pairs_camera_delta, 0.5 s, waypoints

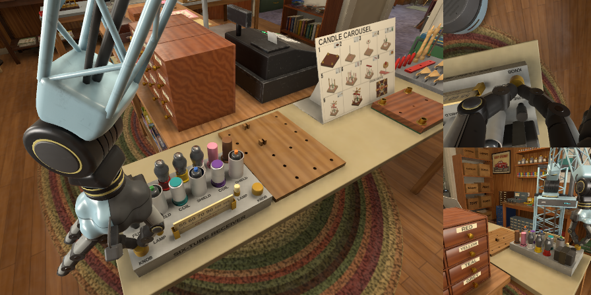R -173 187 485, 2 74 68, -97 18 -18, 0, tips 0 -11 176, 30 124 157, 0 10 179, -30 124 157. Camera 560, -3 -73 -68

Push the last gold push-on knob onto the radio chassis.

position x=+0 y=+13 z=+12 thumb thumb_x=+0 thumb_y=+7 thumb_z=-3 index index_x=+0 index_y=-13 index_z=+11 middle middle_x=+0 middle_y=-9 middle_z=-3 ring ring_x=+0 ring_y=-12 ring_z=+10
